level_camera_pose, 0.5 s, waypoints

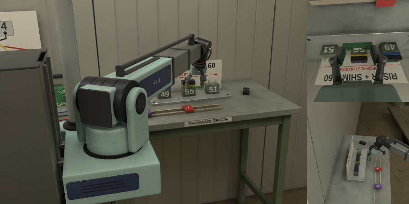R 183 481 1596, -9 90 42, -98 0 -20, 65. Base. Camera 578, -1 33 94, 100 4 0
R546620649491590542402500480065 B500500500

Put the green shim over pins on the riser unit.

R571614668488580559402500480055
